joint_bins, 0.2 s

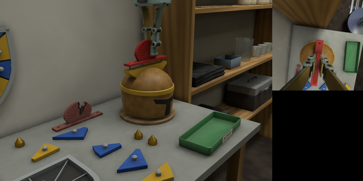R joints -37 45 93 0 42 -53, 703 506 256, 1 0 -100, -100 -1 -1, 10. Torso joints 212. Camera 49 1241 420, 68 -67 -32, -71 -71 -3

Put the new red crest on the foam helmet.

128 128 128 128 128 129 10 128
